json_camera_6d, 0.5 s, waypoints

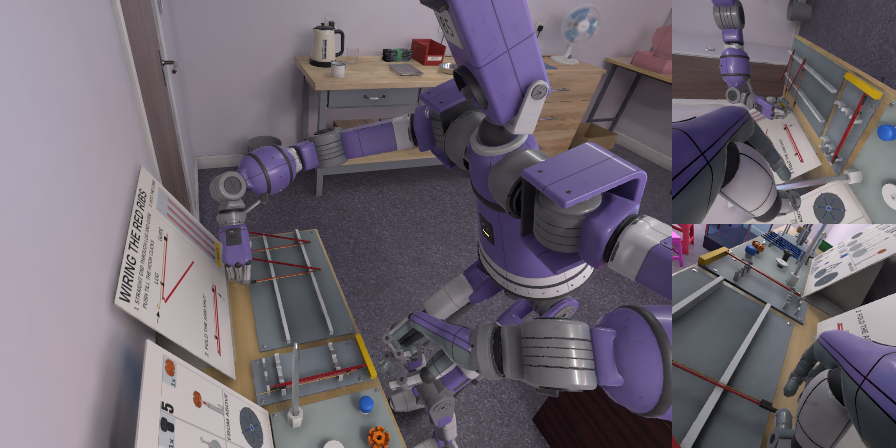R -214 131 941, 0 80 61, 20 59 -78, 6, tips 17 32 106, 18 63 108, 7 43 74, -10 40 66. L 77 213 558, -74 64 22, 29 59 -76, 5, tips 15 -33 124, 15 -61 126, 6 -44 74, -10 -40 66. Base. Camera 710, 7 -80 -60
{"right": {"position": [-0.214, 0.131, 0.941], "rotation": [0.980, -0.123, 0.155, 0.198, 0.593, -0.781], "gripper": 0.006, "thumb": [0.017, 0.032, 0.106], "index": [0.018, 0.063, 0.108], "middle": [0.007, 0.043, 0.074], "ring": [-0.010, 0.040, 0.066]}, "left": {"position": [0.077, 0.213, 0.558], "rotation": [0.615, 0.494, 0.615, 0.286, 0.587, -0.757], "gripper": 0.005, "thumb": [0.015, -0.033, 0.124], "index": [0.015, -0.061, 0.126], "middle": [0.006, -0.044, 0.074], "ring": [-0.010, -0.040, 0.066]}, "base": [0.000, 0.000, 0.000]}

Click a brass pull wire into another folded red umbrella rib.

{"right": {"position": [-0.216, 0.146, 0.951], "rotation": [0.980, -0.122, 0.157, 0.198, 0.595, -0.779], "gripper": 0.006, "thumb": [0.017, 0.032, 0.106], "index": [0.018, 0.062, 0.108], "middle": [0.007, 0.043, 0.075], "ring": [-0.010, 0.040, 0.066]}, "left": {"position": [0.077, 0.213, 0.557], "rotation": [0.615, 0.494, 0.615, 0.286, 0.587, -0.757], "gripper": 0.005, "thumb": [0.015, -0.033, 0.124], "index": [0.015, -0.060, 0.126], "middle": [0.006, -0.044, 0.074], "ring": [-0.010, -0.040, 0.065]}, "base": [0.000, 0.000, 0.000]}
